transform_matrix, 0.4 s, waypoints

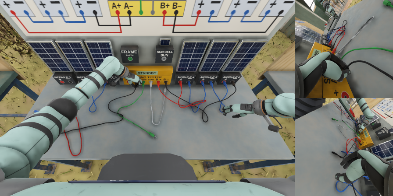R 349 -411 89, 13 -6 -99, 42 91 0, 26, tips 12 20 104, 18 58 105, 3 58 105. L 555 71 73, 19 0 -98, 1 100 0, 2, tips 17 -35 102, 17 -48 104, 4 -52 105. Base. Head 0 54. Camera 74 -2 631, 57 0 -82, 0 -100 0
right matrix: -0.897 0.422 0.131 0.349 0.418 0.906 -0.061 -0.411 -0.144 0.000 -0.990 0.089; gripper: 0.026; thumb: 0.012 0.020 0.104; index: 0.018 0.058 0.105; middle: 0.003 0.058 0.105
left matrix: -0.982 0.009 0.191 0.555 0.009 1.000 -0.001 0.071 -0.191 0.000 -0.982 0.073; gripper: 0.002; thumb: 0.017 -0.035 0.102; index: 0.017 -0.048 0.104; middle: 0.004 -0.052 0.105
base: 0.000 0.000 0.000
head: -0.001 0.944

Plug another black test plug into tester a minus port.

right matrix: -0.898 0.420 0.130 0.349 0.415 0.907 -0.065 -0.411 -0.146 -0.004 -0.989 0.089; thumb: 0.013 0.020 0.104
left matrix: -0.972 -0.143 0.188 0.525 -0.141 0.990 0.025 0.081 -0.190 -0.002 -0.982 0.103; gripper: 0.029; thumb: 0.013 -0.019 0.104; index: 0.018 -0.059 0.105; middle: 0.003 -0.060 0.106
